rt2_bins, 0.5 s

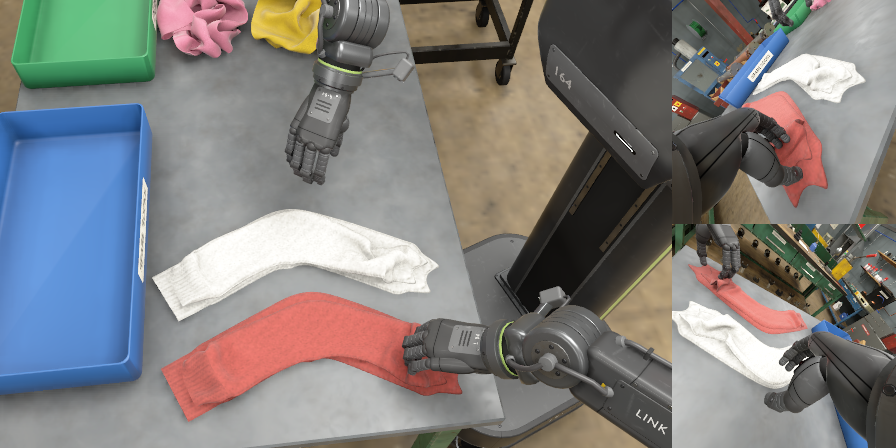R 408 -163 922, 0 0 -100, 79 61 0, 40, tips 13 13 104, 17 66 105, 4 66 106, -10 66 102, -23 68 92. L 392 129 849, 5 -6 -100, -68 73 -8, 36, tips 13 -15 105, 18 -63 106, 3 -64 105, -11 -64 102, -23 -66 92. Base. Camera 660 309 1626, -26 -46 -85, -89 46 3

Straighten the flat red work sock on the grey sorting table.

0 128 128 128 128 128 128 128 128 128 128 128 128 128 128 128 128 128 128 128 128 128 128 128 128 120 128 128 128 143 128 128 128 128 128 128 128 128 128 128 128 128 128 128 128 128 128 128
